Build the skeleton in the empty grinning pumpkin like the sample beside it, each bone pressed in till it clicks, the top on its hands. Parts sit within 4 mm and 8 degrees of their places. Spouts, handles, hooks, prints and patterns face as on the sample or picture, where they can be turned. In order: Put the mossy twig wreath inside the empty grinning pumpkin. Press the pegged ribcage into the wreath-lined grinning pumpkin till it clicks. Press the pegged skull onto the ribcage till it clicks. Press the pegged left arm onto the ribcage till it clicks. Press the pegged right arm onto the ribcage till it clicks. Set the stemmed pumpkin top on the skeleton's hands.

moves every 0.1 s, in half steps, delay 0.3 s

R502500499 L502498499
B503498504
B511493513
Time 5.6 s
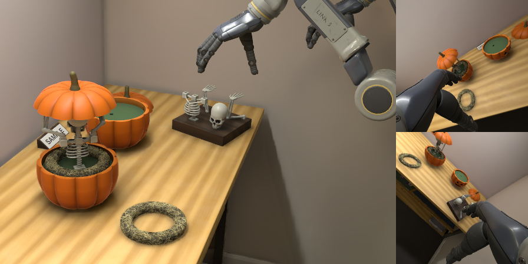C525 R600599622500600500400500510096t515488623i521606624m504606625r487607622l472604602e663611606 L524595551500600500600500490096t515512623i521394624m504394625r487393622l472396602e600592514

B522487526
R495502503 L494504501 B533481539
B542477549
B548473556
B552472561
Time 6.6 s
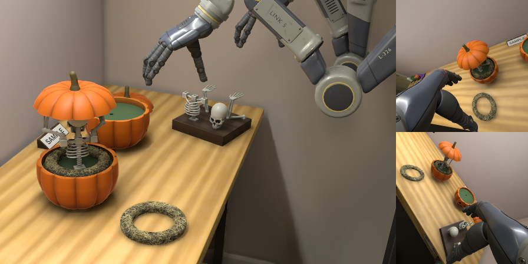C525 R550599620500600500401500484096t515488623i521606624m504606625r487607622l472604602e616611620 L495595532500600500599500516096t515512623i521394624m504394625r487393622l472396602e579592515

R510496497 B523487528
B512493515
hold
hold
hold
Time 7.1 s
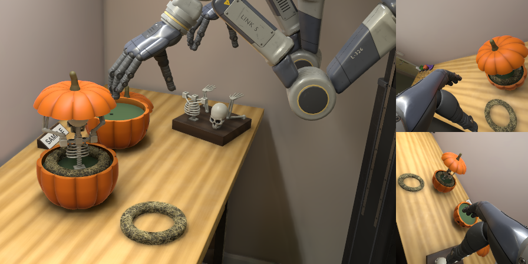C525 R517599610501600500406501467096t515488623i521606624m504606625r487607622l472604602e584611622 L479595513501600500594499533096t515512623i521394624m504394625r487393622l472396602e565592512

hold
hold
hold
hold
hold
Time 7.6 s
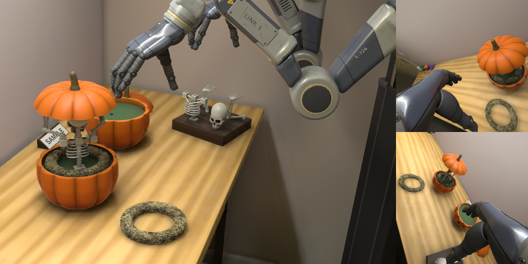C525 R518599609500600500406500467096t515488623i521606624m504606625r487607622l472604602e583611622 L480594513500600500594500533096t515512623i521394624m504394625r487393622l472396602e564592512

hold
hold
hold
Ri501500500r500492501l500499501
Ri502500500m501500500r500462496l502480507
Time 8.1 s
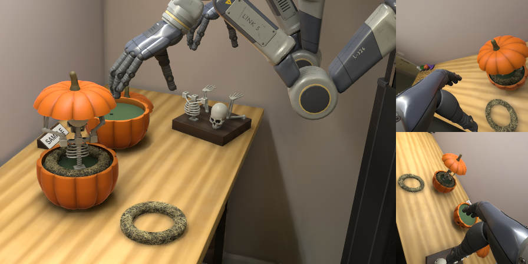C525 R518599610500600500406500467096t515488623i521606624m504606625r487607622l472604602e583611622 L480595513500600500594500533096t515512623i521394624m504394625r487393622l472396602e564592512

Rm502500500r502437471l505448498
Ri502500500m502500500r502446450l507437471
Rr502473451l505458452
Rr501495472
Rl500500482
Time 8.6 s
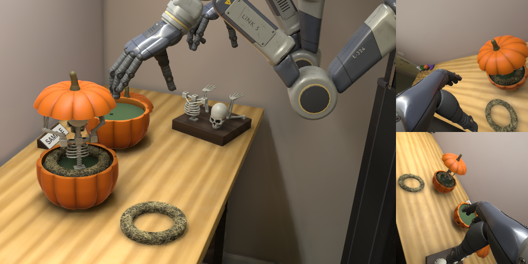C525 R518599609500600500406500467096t515488623i523605624m505606625r487567616l474581609e583611622 L479595513500600500594500533096t515512623i521394624m504394625r487393622l472396602e564592512

hold
R498508488502496499500t500508501i500489501m500492500r500500498l501500498
R492524466502490499500t500512501i500485501m500488500e505504456
R483538443502484496500t500512501i500487500m500488500r500500499e511506434
R479550427504478495500t500512500i500489500m500488500e515502445
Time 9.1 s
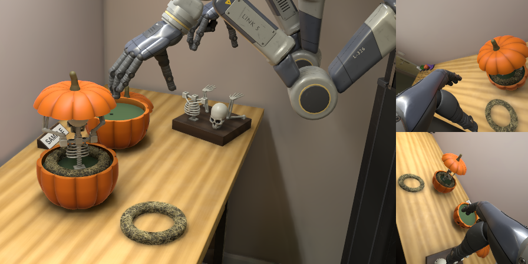C525 R518599609500600500406500466096t515488623i524605624m506606625r490540567l478538561e583611622 L479595513500600500594500533096t515512623i521394624m504394625r487393622l472396602e564592512

R477556419505476497500t500513500i500488500m500488500e516500468
R477558419505478497500t500513500i500487500m500488500e508500491
R475558420505478497500t500512500i500488500m500488500
R474556418504476495500t500511500i500495500m500488500
R474556418504474495500t500508500i500496500m500495500
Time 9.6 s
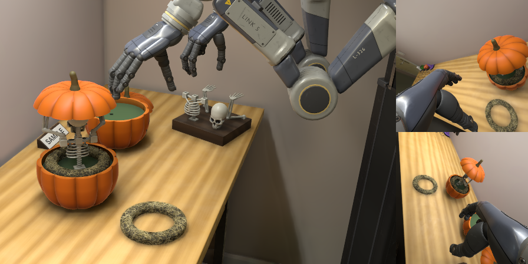C525 R512612591504600504413505450061t515508624i524582626m506586625r490540566l479539560e586612610 L480595513500600500594500533096t515512623i521394624m504394625r487393622l472396602e564592512

R472558419502474496500t500502500i500498500m500495500
R474558418502476496500t500498500i500499500m500499500
R476556417502478496500t500504499i500497499m500496499r500500499l500500499
R474556418502476496500t500502500i500499500m500499500r500501500
R474556418504474495500t500505500i500498500m500498500r500500499
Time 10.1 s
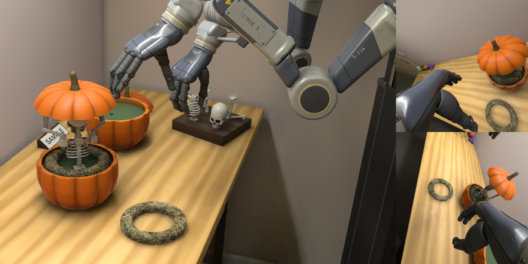C525 R504628569507599511428513432039t515520624i524573625m506574625r490540566l479539560e573611625 L479595513500600500594500533096t515512623i521394624m504394625r487393622l472396602e564592512

R474556418502476496500t500499500i500501500m500501500r500500501
R474556418502478496500t500499500
R472554419502478496500i500501500
R472554419502478496500
R477550428502480496500
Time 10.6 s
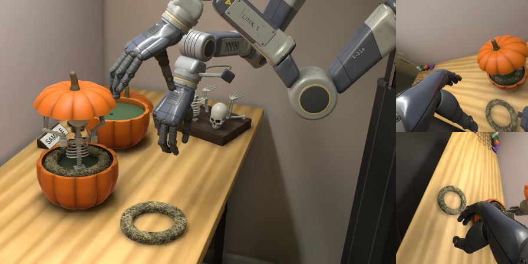C525 R498643549509598517445519419034t515523624i524571625m506572625r490540566l479539559e548604626 L479595513500600500594500533096t515512623i521394624m504394625r487393622l472396602e564592512

R481544442501482497500
R488536463499488498500
R495532487
R498522501498500501500
R502510503
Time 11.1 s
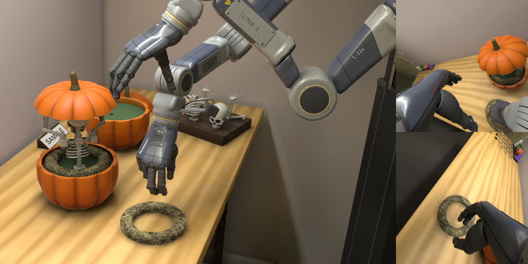C525 R492659529509597523464525410036t515521624i524572625m506573625r490540566l479539559e532595609 L479595513500600500594500533096t515512623i521394624m504394625r487393622l472396602e564592512

hold
hold
hold
hold
hold
R503496501
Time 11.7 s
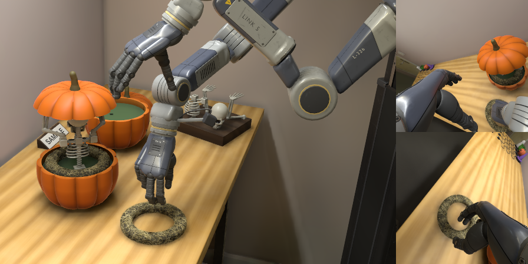C525 R491664527509597523466524409036t515521624i524572625m506573625r490540566l479539559e532594606 L480595513500600500594500533096t515512623i521394624m504394625r487393622l472396602e564592512

hold
R503496501
hold
hold
R505516504
R505534509e502502499
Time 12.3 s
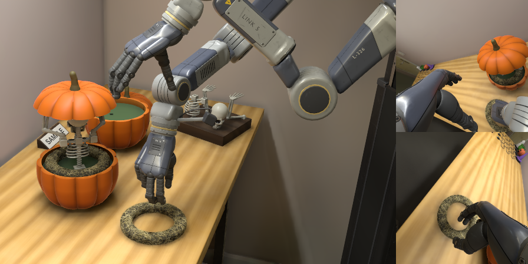C525 R491663527509597523466524409036t515521624i524572625m506573625r490540566l479539559e532594606 L480595513500600500594500533096t515512623i521394624m504394625r487393622l472396602e564592512

R506540510e503502498
R504536511
R505530509
R504522507
hold
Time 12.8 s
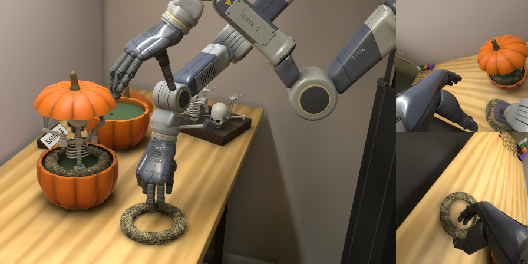C525 R491669529509597523466524409036t515521624i524572625m506573625r490540566l479539559e532595606 L480595513500600500594500533096t515512623i521394624m504394625r487393622l472396602e564592512

hold
hold
hold
Rt500505500i500496500m500496500
hold
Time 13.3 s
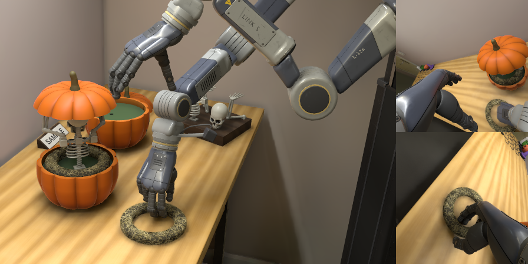C525 R492675530509597523466524409036t515521624i524572625m506573625r490540566l479539559e534596606 L480595513500600500594500533096t515512623i521394624m504394625r487393622l472396602e564592512

Ri500496500m500496500
Rt500504500i500496500m500496500
Rt500503500i500496500m500496500
Rt500503500i500496500m500496500
Rt500501500i500495500m500496500
Rt500499500i500501500m500496500
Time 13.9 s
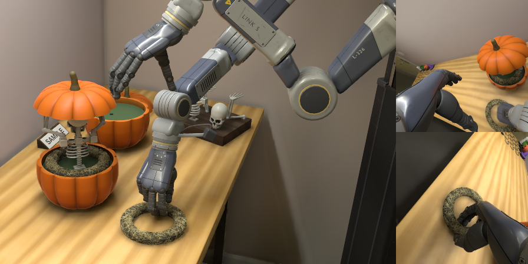C525 R492674530509597523466524409025t515527624i524567625m506567625r490540566l479539559e534596606 L480595513500600500594500533096t515512623i521394624m504394625r487393622l472396602e564592512

Rt500505499i499499499m500499499r500500499
Rt501511498i499497499m500498499r500500497l500501498
Rt501513497i499495499l501500497
Rt501511497m500496499r500500497l501500497
R501500502t501511497i499493498m500495498r500500497l501501498
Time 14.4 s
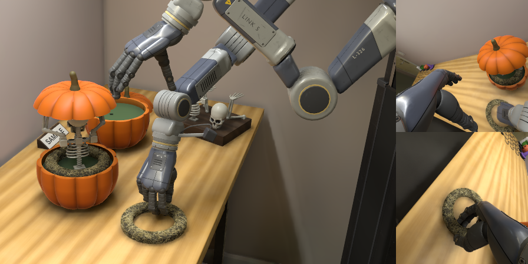C525 R492674530509597523466524409022t515527624i523565625m506564625r490540566l479539559e534596606 L480595513500600500594500533096t515512623i521394624m504394625r487393622l472396602e564592512

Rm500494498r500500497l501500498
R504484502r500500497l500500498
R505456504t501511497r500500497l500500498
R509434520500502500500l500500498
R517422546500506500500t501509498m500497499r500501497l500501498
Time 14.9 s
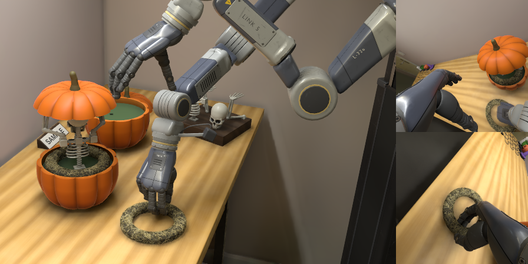C525 R492674530509597523466524409020t515529624i523565625m506564625r490540562l479540555e534596606 L480595513500600500594500533096t515512623i521394624m504394625r487393622l472396602e564592512

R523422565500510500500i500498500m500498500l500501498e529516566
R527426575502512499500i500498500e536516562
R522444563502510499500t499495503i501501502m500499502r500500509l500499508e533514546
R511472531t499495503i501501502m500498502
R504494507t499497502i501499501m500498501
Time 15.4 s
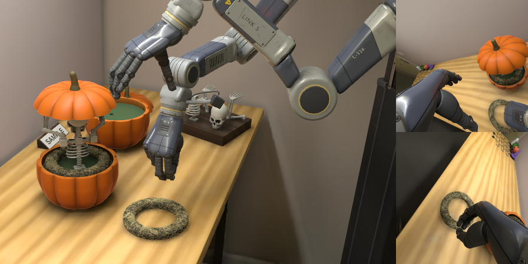C525 R495655541509597521460523411001t516542621i522558624m506558623r490541557l479541552e538599618 L480595513500600500594500533096t515512623i521394624m504394625r487393622l472396602e564592512

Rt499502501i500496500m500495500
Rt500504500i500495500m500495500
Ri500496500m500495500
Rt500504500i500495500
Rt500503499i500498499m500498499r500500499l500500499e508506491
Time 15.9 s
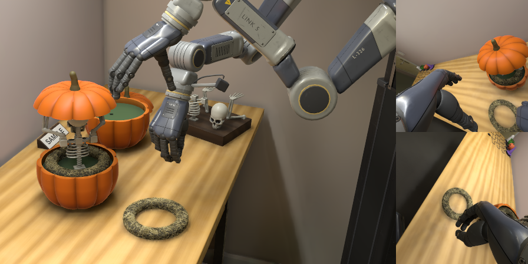C525 R497650547511597522458524413002t515539624i523556625m506555625r490541566l478539560e543601625 L479595513500600500594500533096t515512623i521394624m504394625r487393622l472396602e564592512

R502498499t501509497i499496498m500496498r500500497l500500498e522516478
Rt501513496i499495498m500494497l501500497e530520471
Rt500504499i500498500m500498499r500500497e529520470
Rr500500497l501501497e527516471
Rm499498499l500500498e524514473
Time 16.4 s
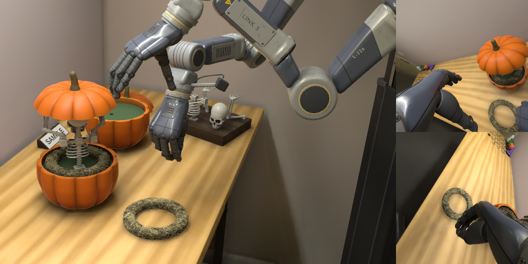C525 R497650547511597522458524413000t515543624i523552625m506551625r490541565l478539559e545603622 L479595513500600500594500533096t515512623i521394624m504394625r487393622l472396602e564592512

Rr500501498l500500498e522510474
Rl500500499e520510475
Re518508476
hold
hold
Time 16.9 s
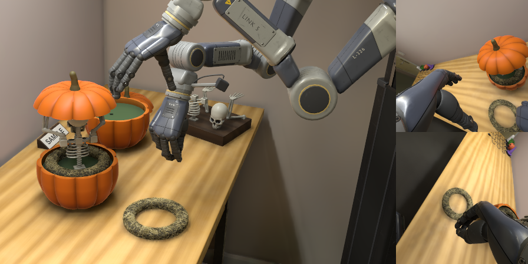C525 R497650547511597522458524413000t515543624i524552625m506551625r491541561l479540555e553607615 L480595513500600500594500533096t515512623i521394624m504394625r487393622l472396602e564592512

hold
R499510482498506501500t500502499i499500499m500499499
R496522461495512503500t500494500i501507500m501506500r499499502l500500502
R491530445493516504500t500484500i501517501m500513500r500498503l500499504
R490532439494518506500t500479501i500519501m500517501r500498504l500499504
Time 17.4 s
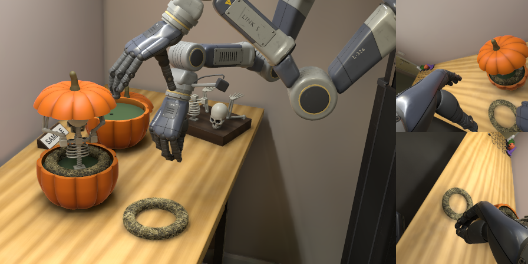C525 R497650547511597522457524413000t515543624i524552625m506551625r491541561l479540555e556608611 L480595513500600500594500533096t515512623i521394624m504394625r487393622l472396602e564592512

R492534447494516506500i499514500m500516501
R497534463495512503500m500510500r500500502
R502530483497506502500r500501501l500500501
R505524497
R504514502r500501501
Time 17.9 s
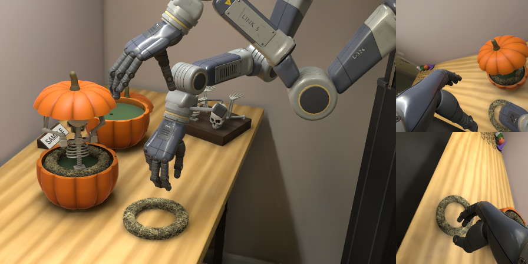C525 R495659532510598515444518419033t515523625i524571626m506569626r490539565l479539559e552607607 L479595513500600500594500533096t515512623i521394624m504394625r487393622l472396602e564592512

hold
hold
hold
R504516502
R506534506
R507540508
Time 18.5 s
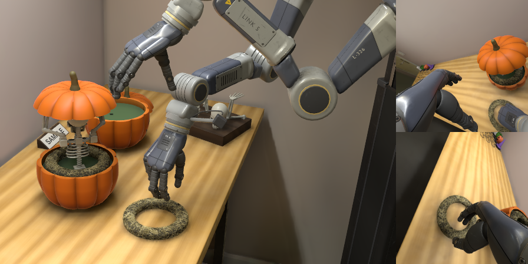C525 R495664531510599514443517420036t515521625i524572625m506572625r490540566l478539560e553607606 L480595513500600500594500533096t515512623i521394624m504394625r487393622l472396602e564592512

R506536506
R505530504
R505522504
R504510502
hold
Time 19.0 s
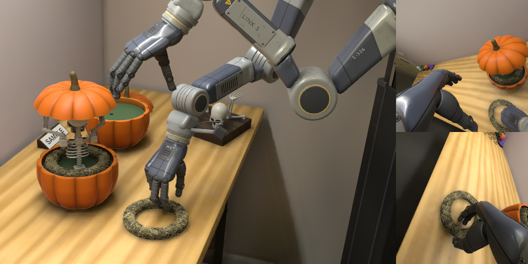C525 R495671532510598514443517420036t515521625i524572625m506572625r490540566l478539560e554607606 L480595513500600500594500533096t515512623i521394624m504394625r487393622l472396602e564592512

hold
Rt500506499i500496500m500496500
Rt500507499i500495500
Rt500506500i500495500m500496500
Rt500504500i500495500m500495500
Rt500503500i500495500
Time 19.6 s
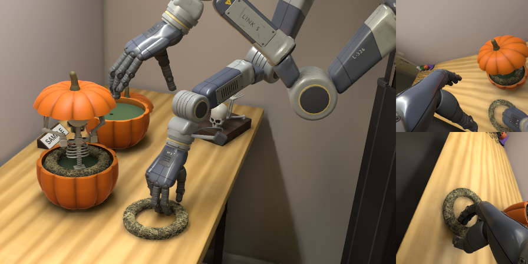C525 R496675533510599514443517420035t515522625i524572625m506571625r490540566l478539560e554608606 L480595513500600500594500533096t515512623i521394624m504394625r487393622l472396602e564592512

Rt500504500i500494500m500495500
Rt500501500i500499500m500499500
Rt500506498i500498499m500498499r500500499l501500499
Rt501511497i499496498m500497498r500500497l501500497
Rt501514496i499494498m500495498
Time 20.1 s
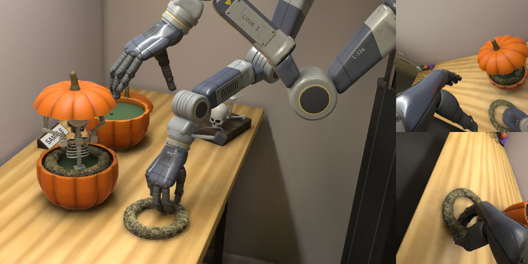C525 R496675533510599514443517420023t515527625i524565626m506565625r490540566l478539560e554608606 L480595513500600500594500533096t515512623i521394624m504394625r487393622l472396602e564592512

Rr500500497
Ri499493498m500495498r500500497l501500497
R503494501
R502468503r500500497
R504440511r499500497l500500498
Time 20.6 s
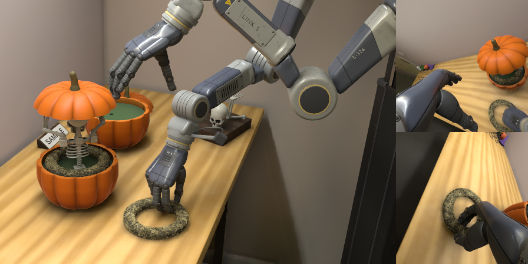C525 R496675533510599514443517420020t515529624i524564625m507565625r490540563l479539557e554608606 L480595513500600500594500533096t515512623i521394624m504394625r487393622l472396602e564592512

R511424535
R519420558r500501497l500501498
R523422572
R524426578
R522428579r499501499l500501499
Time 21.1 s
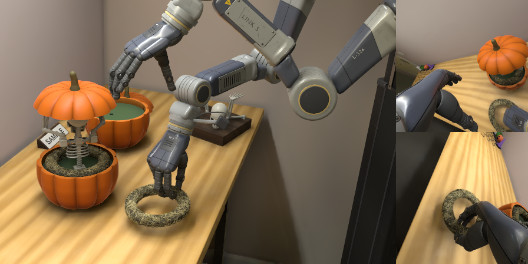C525 R497664536510599514443517420020t515530624i524564625m507564625r490540559l479539553e558609609 L479595513500600500594500533096t515512623i521394624m504394625r487393622l472396602e564592512

R521430580
R516434585
R511440591r500501499l500501499
R501452598
R490464603
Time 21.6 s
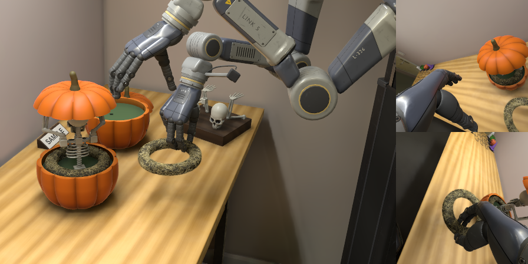C525 R502645555509599513443516420020t515530624i524564625m507564625r490541557l479541552e572612613 L480595513500600500594500533096t515512623i521394624m504394625r487393622l472396602e564592512

R478480602
R469490603
R461496601
R454500596
R444504592
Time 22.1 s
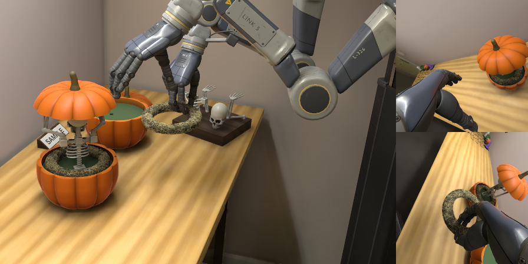C525 R501632585509599514443517420020t515530624i524564625m507564625r490542556l478542551e574612614 L480595513500600500594500533096t515512623i521394624m504394625r487393622l472396602e564592512

R437506587
R430508579
R424510573
R422510570
R425510566t502512497m499495498r500501500
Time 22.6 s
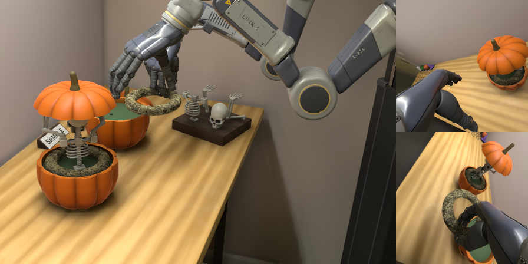C525 R486633611510599514443517420020t515530624i524564625m507564625r490542556l478542551e561609620 L479595513500600500594500533096t515512623i521394624m504394625r487393622l472396602e564592512

R433516557
R449522543
R472528523
R492530507
R502518499
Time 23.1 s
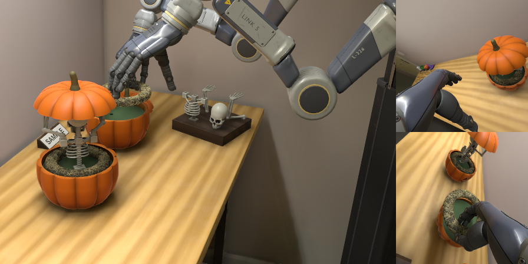C525 R466636629510599514443517420020t515530624i524564625m506564625r490543556l478542551e543600629 L479595513500600500594500533096t515512623i521394624m504394625r487393622l472396602e564592512

hold
hold
hold
R502500499
hold
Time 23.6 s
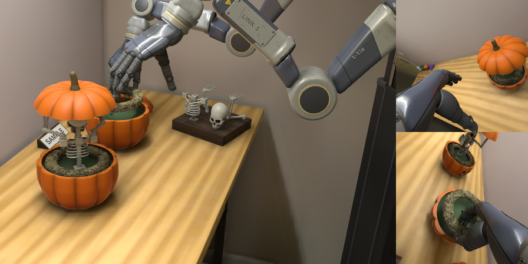C525 R460642633510599514443517420020t515530624i524564625m506564625r490543556l478542551e540598630 L480595513500600500594500533096t515512623i521394624m504394625r487393622l472396602e564592512

R502502496
R503510494499500503500
R503514494498500504500
R502510496497500502500
R503508498
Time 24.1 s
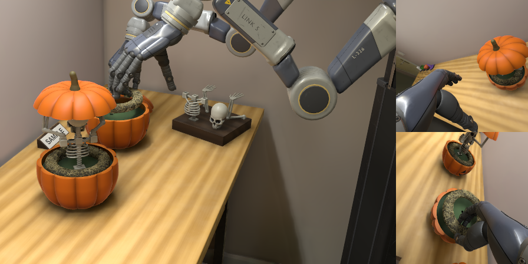C525 R460643633510599514443517420020t515530624i524564625m506564625r490543556l478542551e541598630 L479595513500600500594500533096t515512623i521394624m504394625r487393622l472396602e564592512

R503512498
R502516499
R502514499
R502512499
R503510498
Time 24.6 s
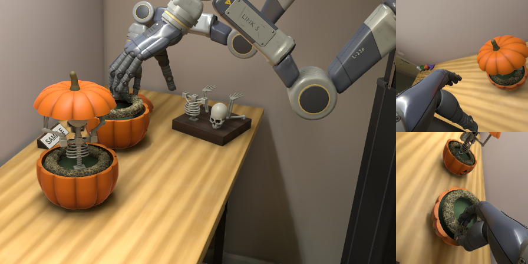C525 R461647632509599512443515419020t515530624i524564625m506564625r490543556l478542551e542599629 L479595513500600500594500533096t515512623i521394624m504394625r487393622l472396602e564592512

R503504498
hold
R502498499
hold
hold
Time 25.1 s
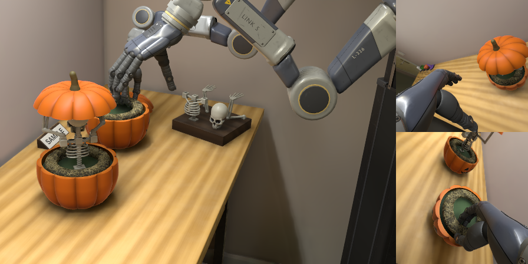C525 R460651632508599512443515419020t515530624i524564625m506564625r490543556l478542551e542599629 L479595513500600500594500533096t515512623i521394624m504394625r487393622l472396602e564592512

hold
hold
R503498498
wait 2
R503496498
hold
Rt502509498i500494499m500496499
Rt501503500i500498500m500499500
R502496499t500499500i500501500m500501500
Rt500498500i499502500m500502500
R503494498t500497500i500503500m500503500
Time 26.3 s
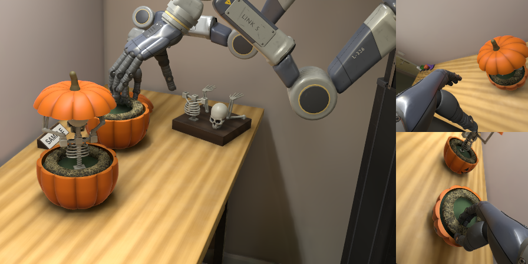C525 R460651632508599512443515419020t516530624i524565625m506564625r490543556l478542551e542599629 L479595513500600500594500533096t515512623i521394624m504394625r487393622l472396602e564592512

Rt500496500i500504500m500504500
R502492499t500488500i500512500m500512500r500498503l500498504e500496507
R502470499t499481500i500519500m500519500r500497504l500499503
R504450500501502502500t499475500i500525499m500525500r500498506l501498506
R514448501505510501500t500473499i500526499m500527500
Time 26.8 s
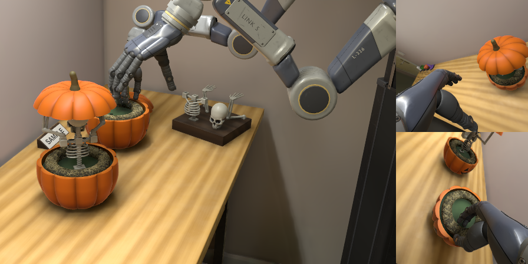C525 R461650632508599512443515419027t516526624i524568626m506568625r490543556l478542551e542599629 L479595513500600500594500533096t515512623i521394624m504394625r487393622l472396602e564592512

R524458502508518502500t500479498i500519498m500521500r500500502l500500503
R531474501512526505500i500510499r500500502l500500502
R531488501515532505500i500503499r500500502l500500502
R532496503515534505500
R534500503516532507500r500500502
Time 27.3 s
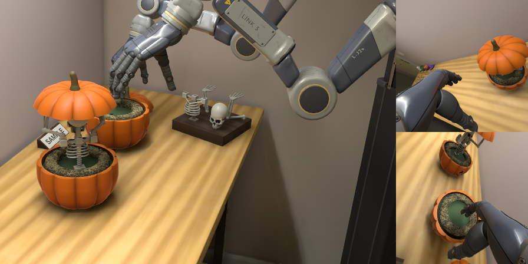C525 R463640633508599515437517424095t515493624i524602625m506602626r490540562l479539557e545601629 L479595513500600500594500533096t515512623i521394624m504394625r487393622l472396602e564592512

R536500502516532507500i500501500r500500502l500500501
R536500502515532505500
R534500503515532505500
R534500503516534507500
R537500504515534505500
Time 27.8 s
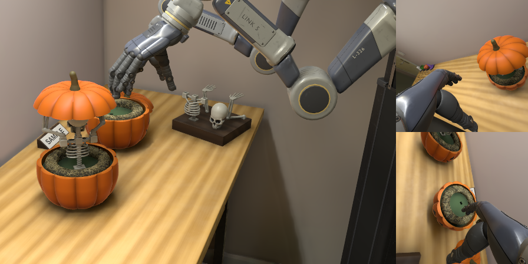C525 R471638634508596526416521451096t515488623i524606624m506606625r490540565l478539559e559608622 L479595513500600500594500533096t515512623i521394624m504394625r487393622l472396602e564592512

R537500504515532505500
R537500504516532507500
R537500504516532507500
R537502504515532505500
R534502503515534505500
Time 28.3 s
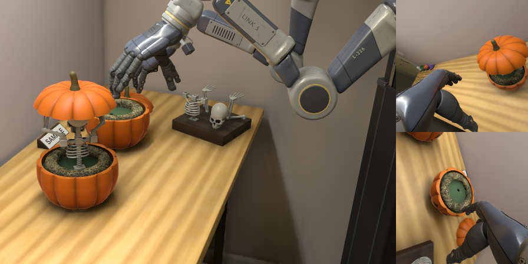C525 R481639636513592536404520483096t515488623i524606624m506606625r490540566l478539560e571611616 L479595513500600500594500533096t515512623i521394624m504394625r487393622l472396602e564592512

R534500503515534505500
R534500503515532505500
R533500506515532505500
R533502506515534505500
R533502504515534505500
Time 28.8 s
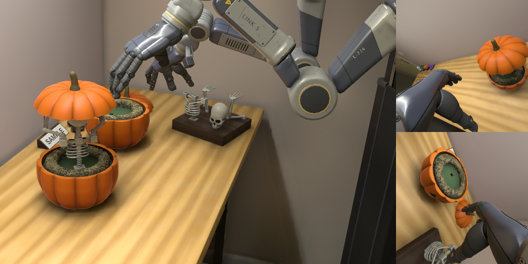C525 R490639638519588543402515513096t515488623i524606624m506606625r490540566l478539560e580612612 L480595513500600500594500533096t515512623i521394624m504394625r487393622l472396602e564592512

R530502504515532505500
R524504505514526504500
R520506507511520503500
R520514511505512501500
R519520512
